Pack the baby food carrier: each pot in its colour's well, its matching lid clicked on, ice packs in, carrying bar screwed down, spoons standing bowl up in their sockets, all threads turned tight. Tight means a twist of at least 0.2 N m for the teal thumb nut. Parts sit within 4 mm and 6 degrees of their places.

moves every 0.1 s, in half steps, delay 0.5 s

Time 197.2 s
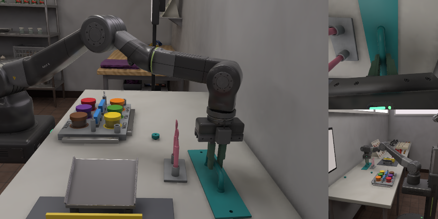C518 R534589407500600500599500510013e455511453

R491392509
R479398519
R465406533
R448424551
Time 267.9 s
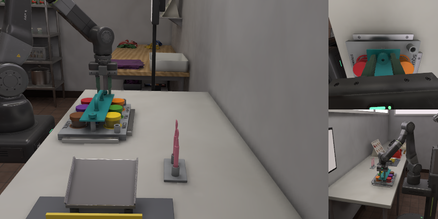C518 R438579531500600500594500534033e384450505

R500498498500392500500
R500500500500400500500
R498500500500438500500
hold
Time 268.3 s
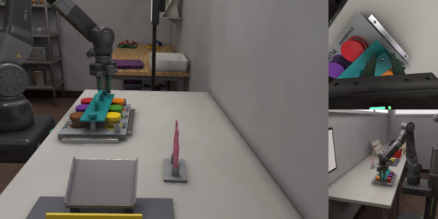C518 R438579531500600500540500592033e384450506

hold
R500498498500500500490
hold
hold
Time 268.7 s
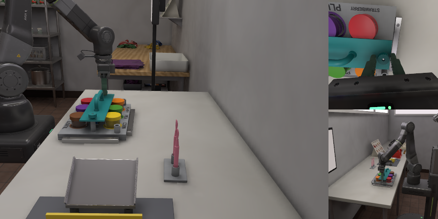C518 R438579531500600500466500594033e384450506

hold
hold
hold
R498500498500508500497
R498500498500546500497
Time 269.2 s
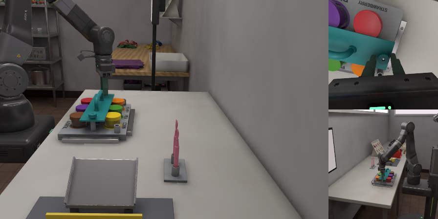C518 R438579531500600500463500593026e384450506

R498500498500586500497
R498500498500604498497
R498500498500606498500
R498500500500608500500
R500500500500608500500
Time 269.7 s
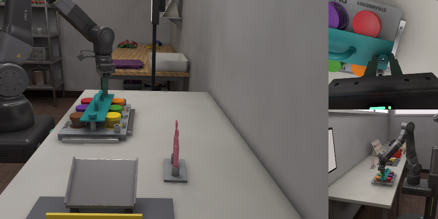C518 R438579531500600500477500597026e384450506

R500500500502608500500
R500500500502608500500
R500500500500608500500
R500500500500608500500
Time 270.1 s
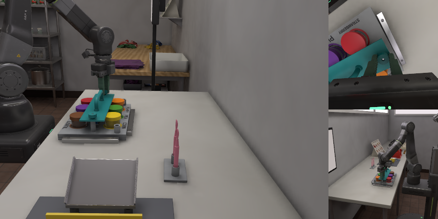C518 R438579530500600500554500584026e383450506

R500500500500608500500
R500500500500608500500
R502500500500608500500
R502500500500608500500
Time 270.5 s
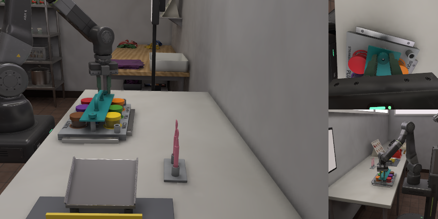C518 R438579530500600500598500518026e384450506

R502500500500606498500
R502500500500606498500
R502500500500608500500
R502500500500608500500
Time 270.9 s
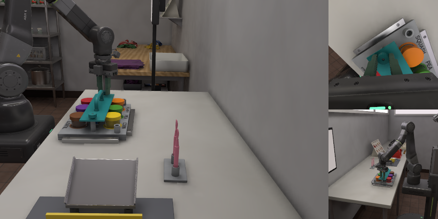C518 R438579530500600500580500440026e384450506

R502500498500608500500
R502500498500608498500
R502500498500608498500
R502500498500608500500
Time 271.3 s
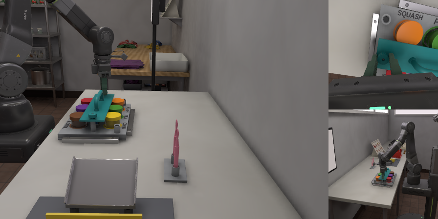C518 R438579531500600500512500401026e383450506

R502500498500608500500
R502500498500608500500
R502500498500608500500
R501500496500608500500
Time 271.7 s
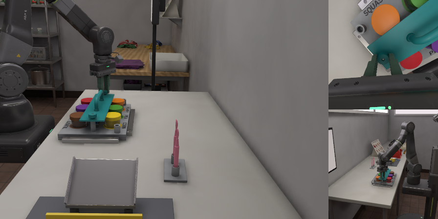C518 R438579531500600500436500424026e383450506

R501500496500608500500
R501500496498600500500
R500500498498562500500
R500500498500522500500
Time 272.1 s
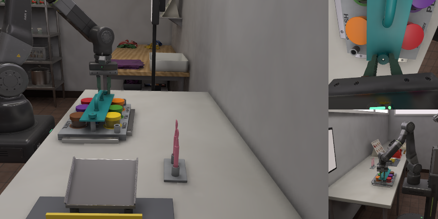C518 R438579531500600500400500495026e384450506

hold
hold
R500500498500500500510
R500500498500500500507
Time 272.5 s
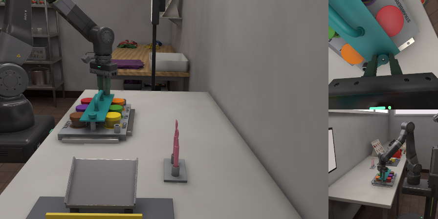C518 R438579531500600500419500558026e384450506

hold
hold
R498500498500474500500
R498500498500432500500
R500498500500402500500
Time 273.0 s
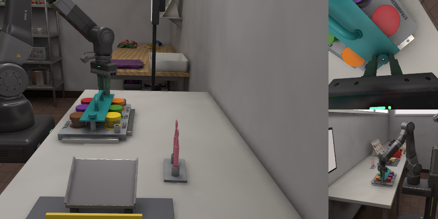C518 R438579531500600500420500560027e384450506

R500498500500394500500
R500500498500392500500
R498500498500392500500
R498500498500392500500
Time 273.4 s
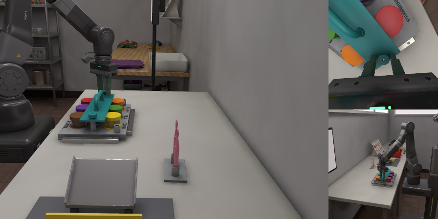C518 R438579531500600500408500539033e384450506

R500498500500392500500
R500498500500392500500
R500500498500394500500
R498500498500394500500
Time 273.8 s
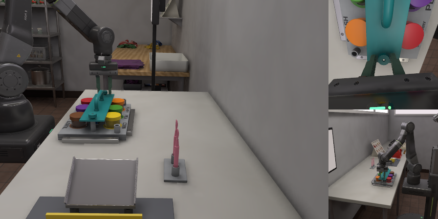C518 R438579531500600500408500460033e384450506

R498500500500392502500
R498500500500392502500
R500500498500392500500
R500498498500392500500
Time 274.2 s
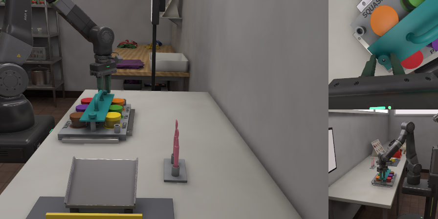C518 R438579531501600500467500406033e384450506

R500498500500392500500
R500500500500392500500
R498500498500392500500
R498500498500392500500
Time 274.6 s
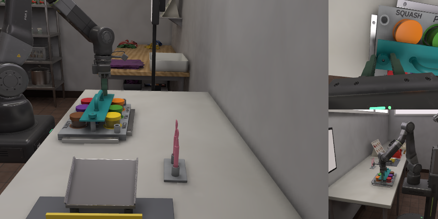C518 R438579531500600500546500411033e384450506

R500498498500394500500
R500498500500394500500
R500500500500392500500
R498500500500392500500
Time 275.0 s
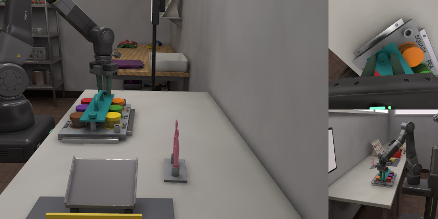C518 R438579531500600500596500474033e384450506

R498500498500392500500
R498498498500392500500
R500498498500392500500
R500500500500392500500
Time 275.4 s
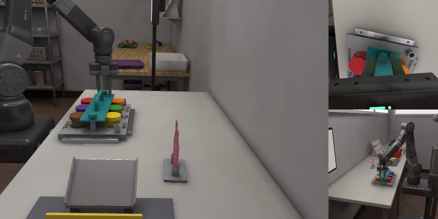C518 R438579531500600500585500552033e384450506

R500500500500394500500
R500500498500418500500
R498498498500460500500
hold
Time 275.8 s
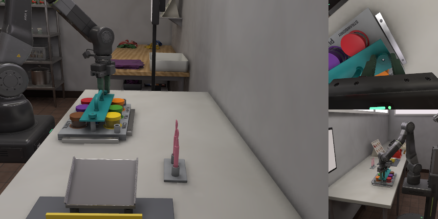C518 R438579531500600500520500598033e384450506

hold
R500500500502500500490
hold
hold
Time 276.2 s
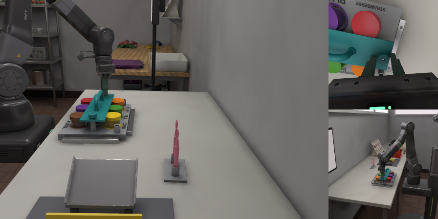C518 R438579531500600500463501593033e384450506

hold
R500500498500526500500
R500500498500568500497
R500500498500598500497
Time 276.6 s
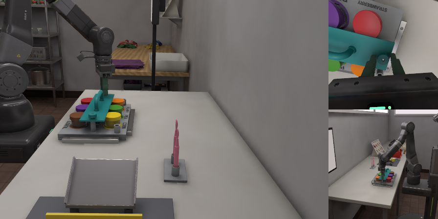C518 R438579531500600500462500593026e384450506

R500500498500606500497
R500500498500608500497
R500500500500608500500
R500500500500608500500
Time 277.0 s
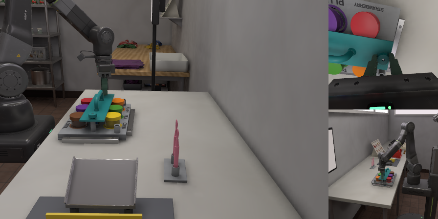C518 R438579531500600500486500599026e384450506

R500500500500608500500
R500500500500608500500
R500500500500608500500
R500500500500608500500
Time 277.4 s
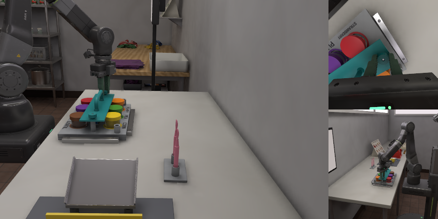C518 R438579531500600500562500578026e384450506

R500500500500608500500
R502500500500608500500
R502500500500608500500
R502500500500606500500
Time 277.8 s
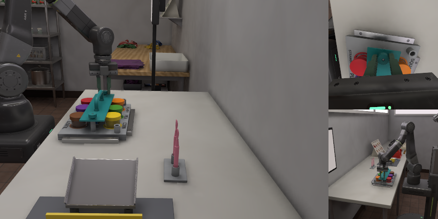C518 R438579530500600500600500508026e384450506

R502500500500606500500
R502500500500608498500
R502500500500608498500
R502500498500608498500
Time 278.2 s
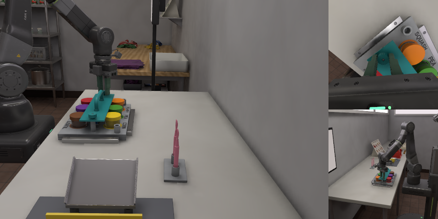C518 R438579530500600500574500432026e384450506

R502500498500608498500
R502500498500608500500
R502500498500608500500
R502500498500608498500
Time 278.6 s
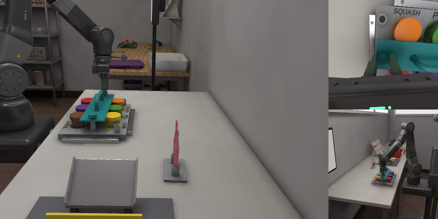C518 R438579531500600500502500400026e384450506

R502500498500608498500
R502500498500608498500
R502500498500608500500
R500500498500608500500
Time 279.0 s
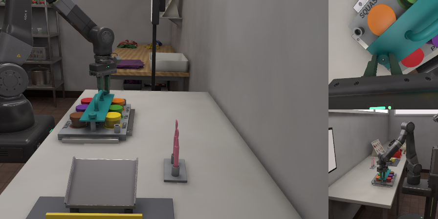C518 R438579531500600500428500431026e384450506

R500500498500608498500
R500500498500584498500
R500500498500540500500
hold
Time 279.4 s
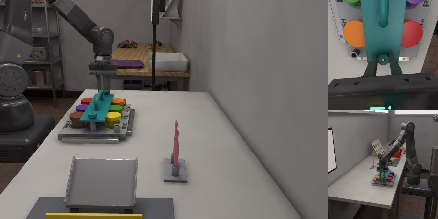C518 R438579531500600500400500505026e384450506

hold
R500500498500500500510
R500500498500500500507
hold
